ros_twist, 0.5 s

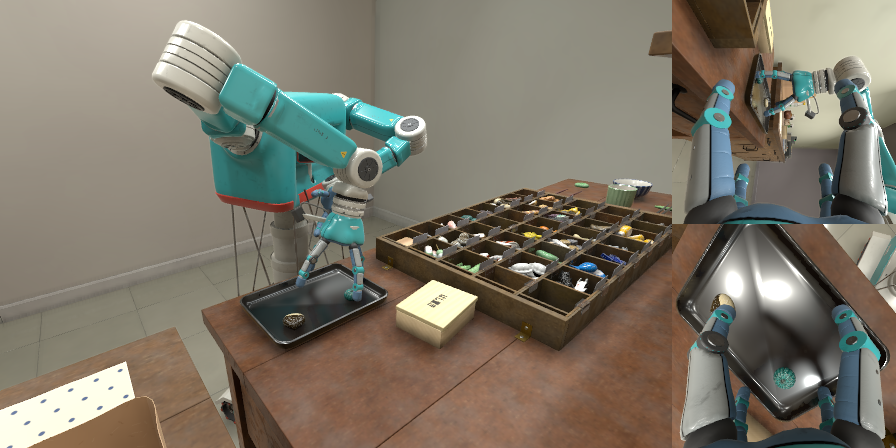R 358 -400 41, -14 -26 -96, 43 86 -29, 126, tips 0 -71 123, 71 0 124, 0 71 124, -71 0 123. L 268 -186 92, 44 -90 -4, 65 28 71, 126, tips 0 73 123, 72 0 124, 0 -73 123, -73 0 123. Camera 625 -924 373, -41 84 -35, 90 43 -3

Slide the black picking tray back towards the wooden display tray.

right_twist: {linear: {x: -0.007, y: -0.014, z: 0.042}, angular: {x: 0.00, y: 0.00, z: 0.00}}
right_gripper: {position: 0.126}
right_thumb: {thumb_x: 0.000, thumb_y: -0.003, thumb_z: 0.000}
right_index: {index_x: 0.004, index_y: 0.000, index_z: 0.000}
right_middle: {middle_x: 0.000, middle_y: 0.004, middle_z: -0.001}
right_ring: {ring_x: -0.004, ring_y: 0.000, ring_z: -0.001}
left_twist: {linear: {x: 0.000, y: 0.000, z: 0.000}, angular: {x: 0.00, y: 0.00, z: 0.00}}
left_gripper: {position: 0.126}
left_thumb: {thumb_x: 0.000, thumb_y: 0.000, thumb_z: 0.000}
left_index: {index_x: 0.000, index_y: 0.000, index_z: 0.000}
left_middle: {middle_x: 0.000, middle_y: 0.000, middle_z: 0.000}
left_ring: {ring_x: 0.000, ring_y: 0.000, ring_z: 0.000}
